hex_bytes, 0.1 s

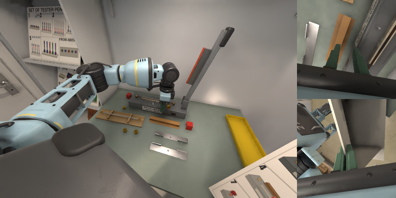R 398 204 -73, -47 87 -16, 82 50 28, 3. L 78 389 405, -6 100 1, 17 0 99, 29. Base. Head 37 39. Camera 485, 0 63 78, 100 0 0

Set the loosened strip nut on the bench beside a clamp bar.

800800800800800800FF37D780F7E477F94E9EAAC3800800800800800
